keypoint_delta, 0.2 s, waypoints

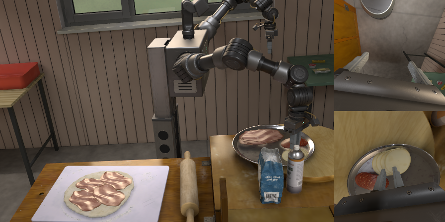R 438 804 1280, -4 100 -5, -75 -7 -66, 19. L 550 670 2164, 0 100 0, 20 0 98, 110. Base. Camera 978, -4 43 90, 100 9 0

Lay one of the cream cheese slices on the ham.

R505502498 L500500500 B500500500
